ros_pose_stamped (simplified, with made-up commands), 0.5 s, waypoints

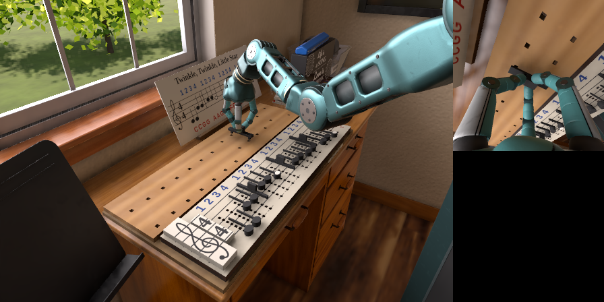R 276 -548 66, 0 0 -100, -71 71 0, 12, tips 0 -14 150, 13 8 151, -12 7 151. Base. Camera 432 315 528, -11 -84 -53, -99 15 -3
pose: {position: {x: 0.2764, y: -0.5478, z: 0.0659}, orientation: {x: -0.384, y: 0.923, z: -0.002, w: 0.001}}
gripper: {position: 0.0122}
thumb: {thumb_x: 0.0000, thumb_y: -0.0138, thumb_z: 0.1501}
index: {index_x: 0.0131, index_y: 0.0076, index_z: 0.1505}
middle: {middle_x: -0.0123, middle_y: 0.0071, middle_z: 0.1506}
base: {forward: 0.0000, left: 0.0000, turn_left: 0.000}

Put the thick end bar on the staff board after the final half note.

pose: {position: {x: 0.2119, y: -0.5555, z: 0.0944}, orientation: {x: -0.384, y: 0.923, z: 0.001, w: -0.003}}
gripper: {position: 0.0000}
thumb: {thumb_x: 0.0000, thumb_y: -0.0047, thumb_z: 0.1452}
index: {index_x: -0.0014, index_y: -0.0009, index_z: 0.1420}
middle: {middle_x: 0.0027, middle_y: -0.0019, middle_z: 0.1416}
